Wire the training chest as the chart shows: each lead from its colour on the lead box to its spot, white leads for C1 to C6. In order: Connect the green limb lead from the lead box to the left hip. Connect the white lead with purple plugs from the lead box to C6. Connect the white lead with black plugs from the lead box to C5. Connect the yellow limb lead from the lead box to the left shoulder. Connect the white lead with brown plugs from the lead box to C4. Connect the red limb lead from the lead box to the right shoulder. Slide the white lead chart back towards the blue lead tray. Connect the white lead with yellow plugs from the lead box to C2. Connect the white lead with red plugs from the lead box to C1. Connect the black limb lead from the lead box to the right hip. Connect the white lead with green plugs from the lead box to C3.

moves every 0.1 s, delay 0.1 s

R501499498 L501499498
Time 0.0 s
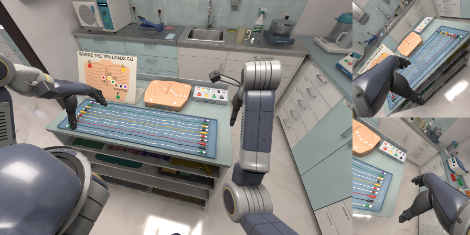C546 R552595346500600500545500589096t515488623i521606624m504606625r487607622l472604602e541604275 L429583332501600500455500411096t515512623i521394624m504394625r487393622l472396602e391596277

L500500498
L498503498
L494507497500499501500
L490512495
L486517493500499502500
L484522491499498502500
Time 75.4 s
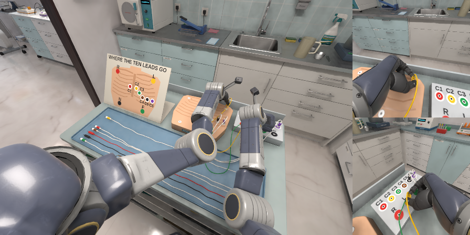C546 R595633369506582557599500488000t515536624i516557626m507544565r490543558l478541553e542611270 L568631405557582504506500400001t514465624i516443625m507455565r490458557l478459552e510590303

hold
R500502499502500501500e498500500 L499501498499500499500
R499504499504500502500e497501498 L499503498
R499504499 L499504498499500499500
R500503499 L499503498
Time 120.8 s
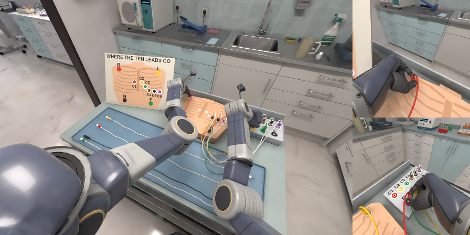C546 R584633375506582557599500489001t514534625i516556625m506544565r490543558l478541552e535605273 L517636430555580524540500408000t515464624i516443625m507456565r490458558l478459553e499590315

L499507498t502478492i504521491r500499498
L499509497t502476490i504524489m500499499l500499499
L500510497t502473488i505526487
L500511497t503470486i506529485
Li505529484
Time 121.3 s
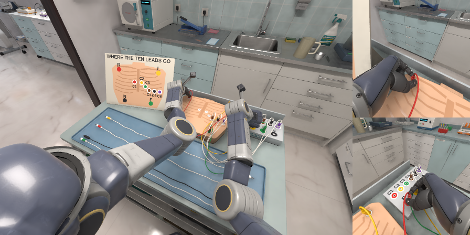C546 R584633375506582557599500489001t514534625i516556625m506544565r490543558l478541552e535605274 L517638430555580524540500408000t516463624i517444625m507455563r490457556l478458551e498591315

hold
hold
L500504497t501476490i504524489
L500501497t501483494i503517493
R500499499 Lt500494498i500506498
Lt500501500i499500500
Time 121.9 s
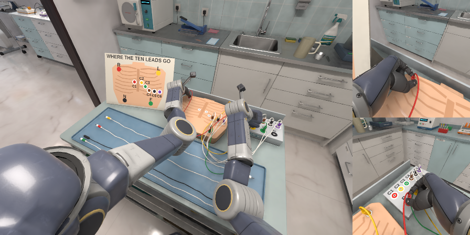C546 R585633375506582557599500489001t514534625i516556625m506544565r490543558l478541552e535605273 L517638430555580524540500408000t516464624i517443625m507455563r490457556l478458551e498591315

Lt500502500i499498500
Lt500503500i500497500
Lt500503500
Li500498500
Lt500502500m500500501r500500501
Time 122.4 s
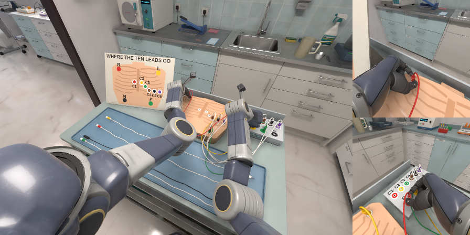C546 R584632375506582557599500489001t514534625i516556625m506544565r490543558l478541552e535605273 L517639430555580523540499408005t516468624i516440625m507455563r490457556l478458551e498591314

L500497498m500499503r500500503l500500503
L500496498t499501500i499498500m499501506r500502505l501502505
L500493498m500503506r500504505l501504504
L500484498m499502506r500502505l501502504
L501475497500501500500t500497500i500503500m500500506r500501505l500501504
L505468493500504500500t500496499i501505499m500499503r500500503
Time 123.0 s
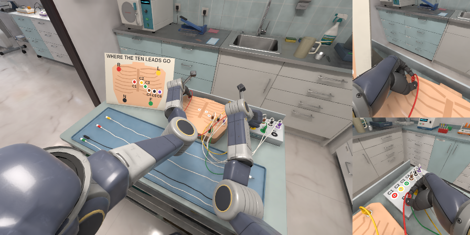C546 R584633375506582557599500489001t514534625i516556625m506544565r490543558l478541552e535605273 L517635430555580523540499408007t515469624i515437625m507457570r490460562l479461556e499590314

L510466488500508501500t500498500i500502500m500500502r500500502
L516474480500513501500t500498499i500503499
L522484471500517501500t500501501i500499501e514495489
L526495464500516501500t500498500i500503499
L528502461500514501500t501494499i501507498m500500497r500500498l501499498
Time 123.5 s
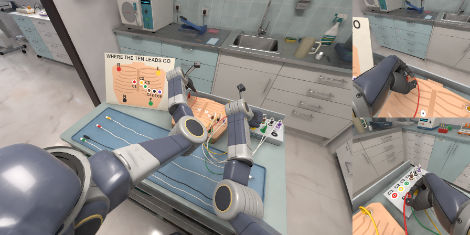C546 R584632375506582557599500489001t514534625i516556625m506544565r490543558l478541552e535605273 L524622421557581513522500402001t515466624i516441625m506457574r490460566l478461560e506586310

L525506462500511501500t500501500i500499500m500499500r500500501l501500500
L521507468500509501500m500500501r500500501
L516507474500506501500m500500502r500500501
L511505481500504500500
L506503489
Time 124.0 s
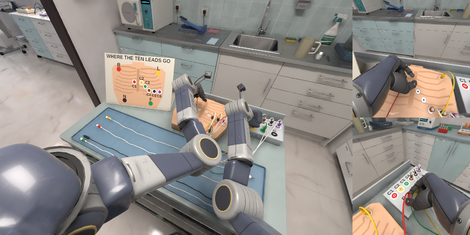C546 R584632375506582557599500489001t514534625i516556625m506544565r490543558l478541552e535605273 L537624402557582502503501400002t515466624i516441625m506457574r490460566l479461559e513592298

L502500496499501500500
hold
hold
hold
hold
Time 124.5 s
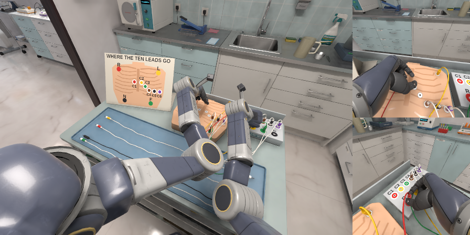C546 R584632375506582557599500489001t514534625i516556625m506544565r490543558l478541552e535605273 L538625400557582500501500400003t515467624i516440625m506457574r490460566l479461559e514593296

R500501500500500501500
R500503501499500501500
R500503501499500501500
R500503499t501509498i500496499
R500503498
R500503498
